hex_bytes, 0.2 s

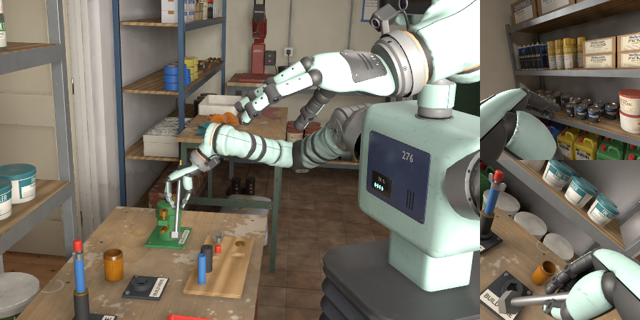R -147 499 1252, -4 98 -18, -99 -2 11, 4, tips 13 29 104, 20 45 105, 5 46 105. L 40 109 524, -67 68 31, 63 29 72, 81, tips 13 10 103, 18 -89 104, 3 -89 105. Base. Camera 719, 1 29 96, 100 -3 0

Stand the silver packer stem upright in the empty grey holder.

8DF9C48F87EF55D7ECFFF8008008008008008008008008007FE7F9806800800800000800800800800800800800800800800800800
